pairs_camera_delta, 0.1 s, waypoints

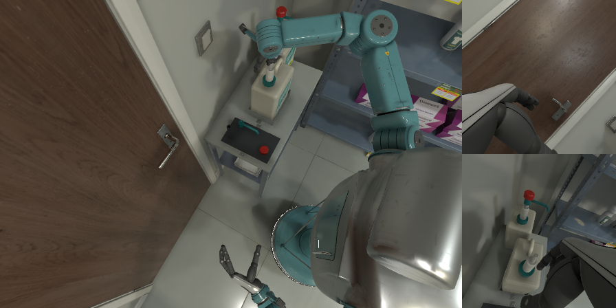R 115 -317 876, -29 33 90, 75 -51 42, 33, tips 14 14 124, 15 80 125, 7 44 71. L 34 316 810, -1 -96 28, 100 0 6, 96, tips 15 12 123, 21 -106 124, 4 -106 125. Base. Camera 1131, -6 -35 -93

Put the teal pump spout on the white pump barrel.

R: position x=-28 y=+51 z=+27 rotation rx=+8.1 ry=-5.7 rz=-7.1 grip=-16 thumb thumb_x=+2 thumb_y=+15 thumb_z=-1 index index_x=+1 index_y=-13 index_z=-1 middle middle_x=+0 middle_y=-1 middle_z=+1 | L: position x=+0 y=+0 z=+0 rotation rx=+0.0 ry=+0.0 rz=+0.1 | base forward=+0 left=+0 turn_left=+0.0
